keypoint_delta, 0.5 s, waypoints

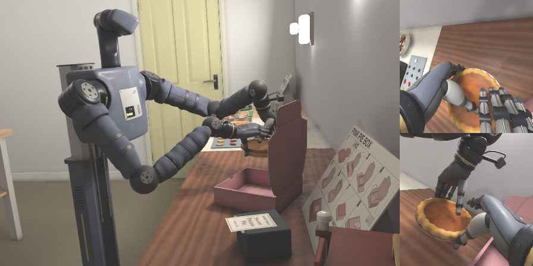R 206 360 1396, 49 81 33, 85 -53 5, 96, tips 14 -15 122, 21 106 124, 4 106 125, -12 107 122, -28 105 102. L 255 368 1457, -24 95 -20, -74 -31 -59, 96, tips 15 11 123, 21 -108 123, 4 -106 125, -13 -106 122, -28 -103 103. Base. Camera 1298, -1 21 98, 100 7 0

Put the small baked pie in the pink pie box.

R501499501510494503496500500t510526506i500500500m500500500r500500500l500500501 L496502496503500504491497493t500500501i498520505m500502500r501503500l500500500 B500500500
